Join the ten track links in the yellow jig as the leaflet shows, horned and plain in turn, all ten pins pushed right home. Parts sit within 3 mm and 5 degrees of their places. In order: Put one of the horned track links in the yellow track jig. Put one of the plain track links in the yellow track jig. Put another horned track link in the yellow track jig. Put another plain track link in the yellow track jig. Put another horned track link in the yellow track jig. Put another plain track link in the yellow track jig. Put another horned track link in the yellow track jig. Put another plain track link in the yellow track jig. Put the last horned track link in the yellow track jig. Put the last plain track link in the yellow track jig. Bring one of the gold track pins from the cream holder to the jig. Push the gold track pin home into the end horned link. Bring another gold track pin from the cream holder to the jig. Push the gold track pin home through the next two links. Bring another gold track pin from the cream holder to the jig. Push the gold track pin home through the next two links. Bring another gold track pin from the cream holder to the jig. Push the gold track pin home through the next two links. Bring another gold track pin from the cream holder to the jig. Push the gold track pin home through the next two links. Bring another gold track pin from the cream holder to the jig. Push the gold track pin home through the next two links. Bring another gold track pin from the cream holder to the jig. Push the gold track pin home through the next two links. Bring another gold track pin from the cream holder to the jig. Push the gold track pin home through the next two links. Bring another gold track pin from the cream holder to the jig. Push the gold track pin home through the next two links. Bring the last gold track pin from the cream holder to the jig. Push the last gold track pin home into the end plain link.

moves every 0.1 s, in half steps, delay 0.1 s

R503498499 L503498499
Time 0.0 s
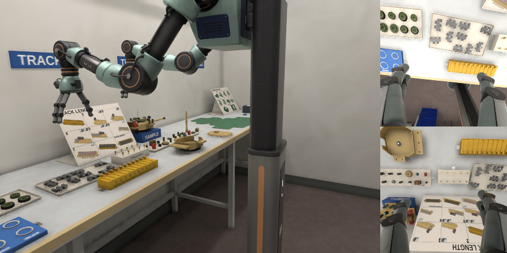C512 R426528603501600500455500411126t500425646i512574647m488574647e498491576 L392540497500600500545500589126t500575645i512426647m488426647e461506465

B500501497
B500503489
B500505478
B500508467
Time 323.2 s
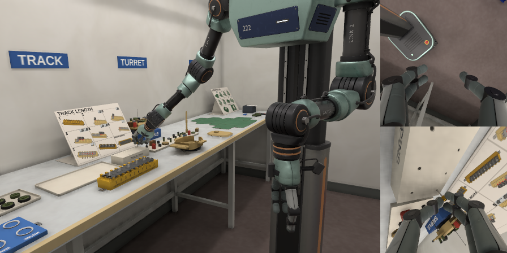C512 R426591610448564557419443490000t500492646i512510647m488506646e514498579 L555587395504600502495502400062t500540646i512461647m488461647e616519442

R505406496501498498500t500509495i500492496m500496497
R516414477510480487500i500491496m500496498
R529436457519460474500t500507497
R539470440528446468500
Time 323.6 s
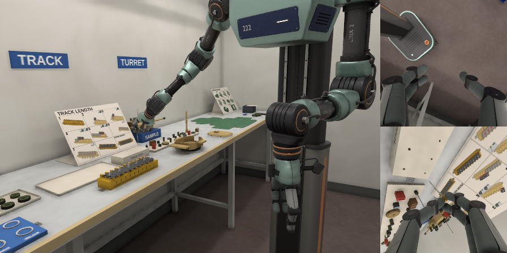C512 R429575605446565553417451474000t500494645i512510647m488503644e514481594 L556587396504600502495502400062t500540646i512461647m488461647e616519442

R542496434533438466500
R544508431536434465500
R543508433537434468500
R543510430539434469500
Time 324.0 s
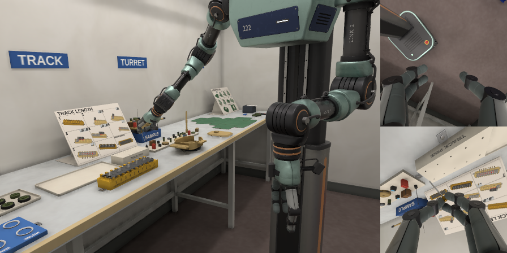C512 R437575591440567543431483430000t500493645i512510647m488503644e519480597 L556587395504600502495502400062t500540646i512461647m488461647e616519442

R542510432539434472500
R543510430540432475500
R543508433541432477500
R543508433544432479500
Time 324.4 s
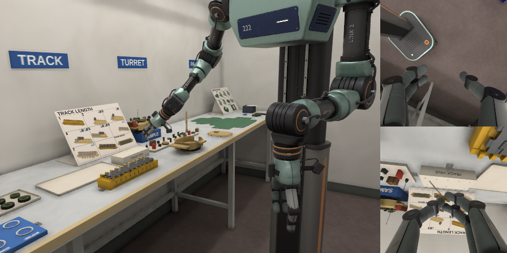C512 R446578576434568532472517406000t500493645i512510647m488503644e529484595 L556587395504600502495502400062t500540646i512461647m488461647e616519442

R542510432545432482500
R542510432544432484500
R542510432545432486500
R541510433545432489500
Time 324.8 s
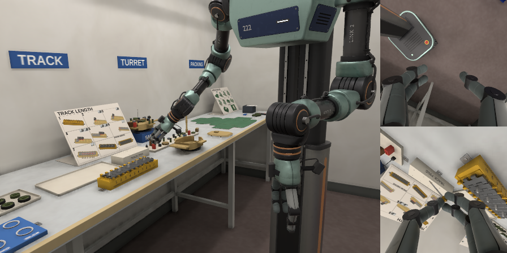C512 R454580562430568521521548415000t500493645i512510647m488503644e540490591 L556587395504600502495502400062t500540646i512461647m488461647e616519442

R543510430547430490500
R543510430548432493500
R542512432549432496500
R542520432549432498500
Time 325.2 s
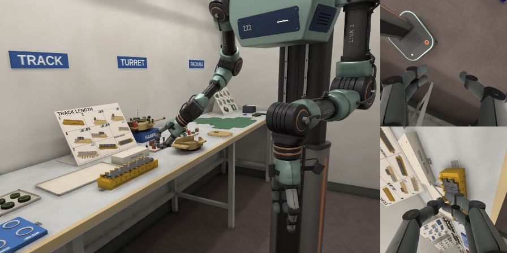C512 R464584545426567507560570462000t500493645i512510647m488503644e553495584 L556587395504600502495502400062t500540646i512461647m488461647e616519442

R538532439546438501500
R526552455534454501500
R513566473521470500500
R504566489
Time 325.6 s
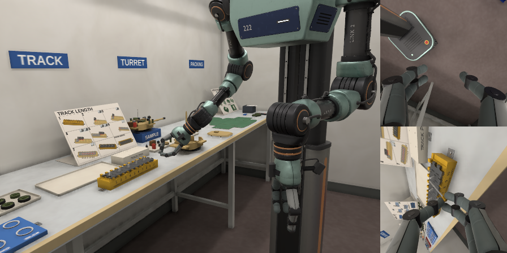C512 R468593537425566500566575496000t500493645i512510647m488503644e559502573 L556587395503600502495502400062t500540646i512461647m488461647e616519442

R501554498503496499500
R501530503
hold
R502498501i500490496
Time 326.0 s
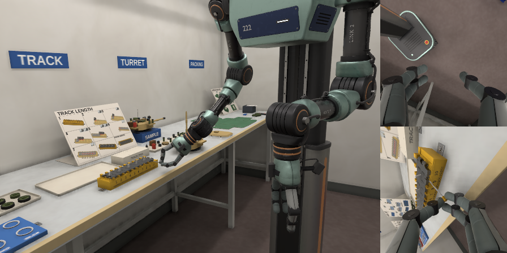C512 R468601537425566499566575498000t500493645i512510647m488503644e558505569 L556587395504600502495502400062t500540646i512461647m488461647e616519442

hold
hold
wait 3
R499500502
hold
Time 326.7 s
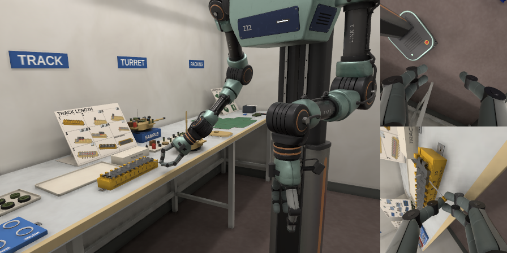C512 R468600537425566499566575498000t500493645i512510647m488503644e558505569 L556587395504600502495502400062t500540646i512461647m488461647e616519442

hold
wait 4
R496498502
R493498505
R492498507
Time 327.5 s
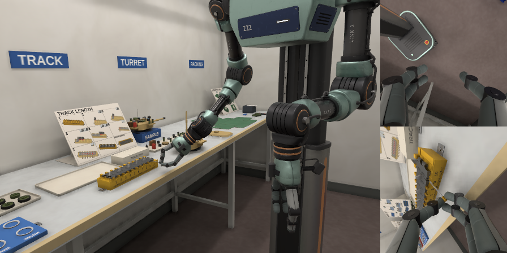C512 R467600537425566499566575498000t500493645i512510647m488503644e557505570 L556587395504600502495502400062t500540646i512461647m488461647e616519442

R494500506
R496500502
R496498502t500506498i500489496
hold
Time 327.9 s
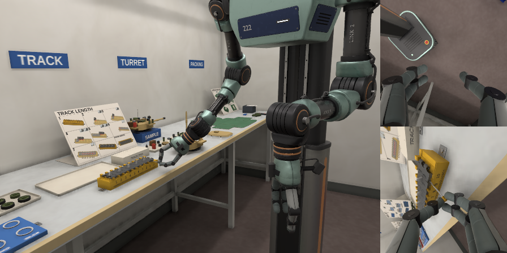C512 R466601538425566499566575498000t500493645i512509647m488503644e556505570 L556587395504600502495502400062t500540646i512461647m488461647e616519442

hold
hold
hold
hold
R494500503
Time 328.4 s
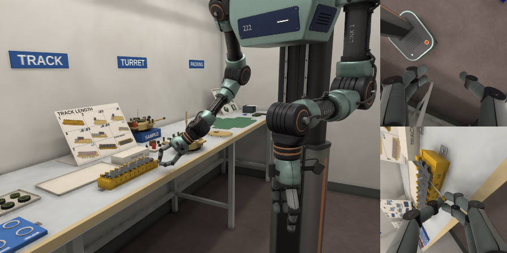C512 R465600539425566499566575498000t500493646i512509647m488503644e556505570 L556587395504600502495502400062t500540646i512461647m488461647e616519442

R486500508
R482498511
R485498510
R489500507
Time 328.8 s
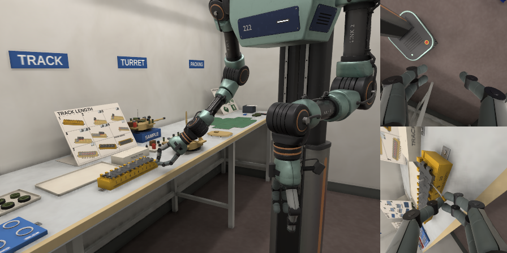C512 R463600540425566499566575498000t500493646i512509647m488503644e553505571 L556587395504600502495502400062t500540646i512461647m488461647e616519442

hold
R499498502
hold
hold
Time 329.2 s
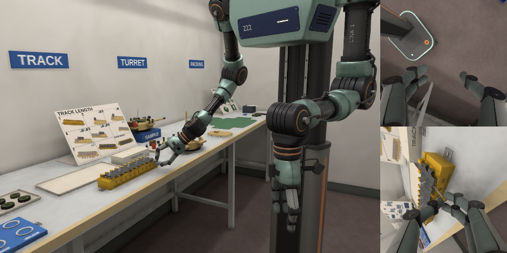C512 R462601541425566499566575498000t500493646i512509647m488503644e552505572 L556587395504600502495502400062t500540646i512461647m488461647e616519442

hold
Rt500504499i500495498m500499500
Rt500499500i500499500m500499500
Rt500498500i500501500m500502500
Rt500497500i500502500m500503500
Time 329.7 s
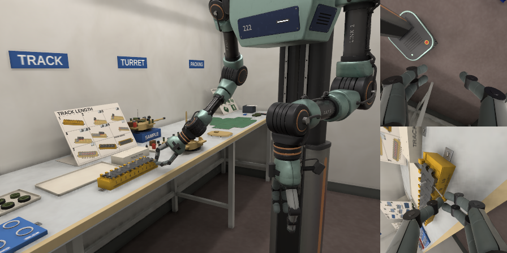C512 R462601541425566499566575498000t500491646i512511647m488503645e552505572 L556587395504600502495502400062t500540646i512461647m488461647e616519442

Rt500496500i500504500m500505500
Rt500492500i500506500m500508501
Ri500505499m500508501
Rt500496499i500502499m500507501
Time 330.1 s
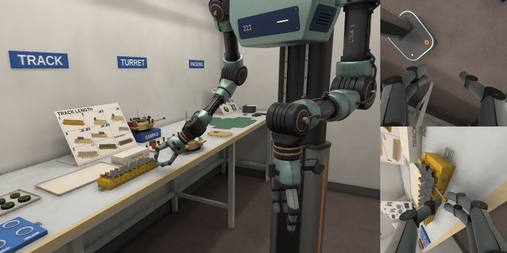C512 R461601541425566499566575498012t500484646i512516647m488511645e552505572 L556587395504600502495502400062t500540646i512461647m488461647e616519442

Rm500504501
Rm500503501
R506498497503498502500
R517500491509494501500
R522498482522482501500
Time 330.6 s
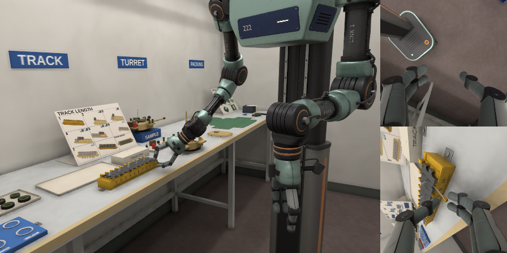C512 R462601540424565500565576500014t500484645i512516646m488515646e553505571 L556587395504600502495502400062t500540646i512461647m488461647e616519442

R520494477539466500500
R513492477550456501500
R506494482553452500500
R502498489544462500500
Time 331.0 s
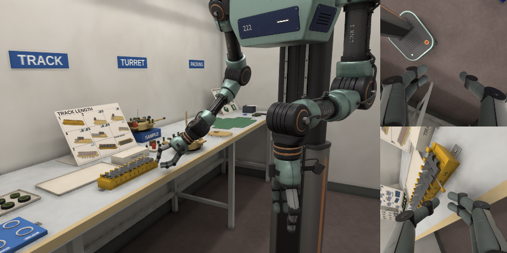C512 R466600536424566500561570537014t500484645i512516646m488515646e556506569 L556587395504600502495502400062t500540646i512461647m488461647e616519442

hold
hold
R502498501500500500500
hold
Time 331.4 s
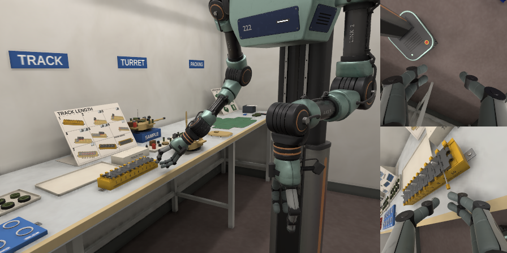C512 R466600535425566500555563554014t500484645i512516646m488515646e557506568 L556587395504600502495502400062t500540646i512461647m488461647e616519442

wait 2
R496498502
R493496505
R490496506
R487498506
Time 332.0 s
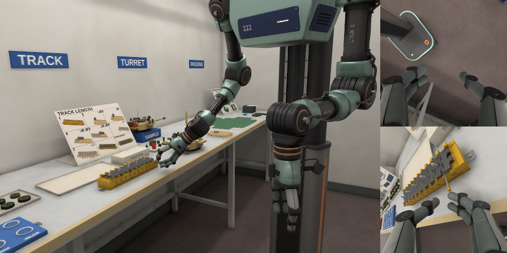C512 R464599536425566500556563554014t500484645i512516646m488515646e556506569 L556587395504600502495502400062t500540646i512461647m488461647e616519442

R485498510
R481496512
R481498512
R481498512i500499501
